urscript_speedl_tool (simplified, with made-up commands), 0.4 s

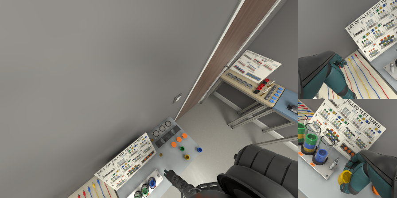R 151 937 -72, 0 100 0, -73 0 68, 33, tips 15 21 124, 24 69 125, 6 70 125, -10 41 58. L -247 814 -354, 0 100 0, 59 0 -81, 96, tips 15 12 123, 21 -106 124, 4 -106 125, -13 -107 122. Base. Camera 1057, 0 83 56, 100 0 0

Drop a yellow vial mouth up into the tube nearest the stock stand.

right: speedl(in_tool([0.163, 0.096, -0.118, 0.00, 0.00, 0.00]), a=5)
right: rq_move(206)
right: set_thumb([0.000, 0.000, 0.000])
right: set_index([0.000, 0.000, 0.000])
right: set_middle([0.000, 0.000, 0.000])
right: set_ring([0.000, 0.003, -0.004])
left: speedl(in_tool([0.000, 0.000, 0.000, 0.00, 0.00, 0.00]), a=5)
left: rq_move(0)
left: set_thumb([0.000, 0.000, 0.000])
left: set_index([0.000, 0.000, 0.000])
left: set_middle([0.000, 0.000, 0.000])
left: set_ring([0.000, 0.000, 0.000])
set_base([0.000, 0.000, 0.000])
